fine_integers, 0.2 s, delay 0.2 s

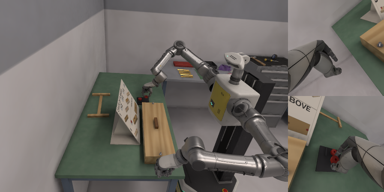R 588 -326 63, 0 0 -100, 90 -43 0, 12, tips 15 32 134, 17 72 135, 7 48 68, -11 47 60. L 598 478 103, 0 0 -100, -100 8 0, 14, tips 15 -29 134, 16 -72 135, 7 -47 80, -11 -43 71. Base. Camera 799 1021 866, -12 -85 -51, -99 10 7
58759,-32556,6343,-26496,-16820,-46,1248,1547,3166,13384,1673,7221,13520,698,4846,6767,-1073,4708,6012,59824,47790,10320,21252,-23127,55,1377,1505,-2944,13450,1624,-7198,13514,708,-4684,7976,-1073,-4298,7143,0,0,0

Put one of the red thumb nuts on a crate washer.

58183,-30734,9487,-26256,-17216,-32,0,1548,4466,13079,1837,5911,13188,699,4823,6828,-1072,4716,6014,59837,47814,10306,21251,-23126,58,1376,1480,-2858,13377,1611,-7184,13508,694,-4712,7969,-1075,-4297,7152,-3,15,0
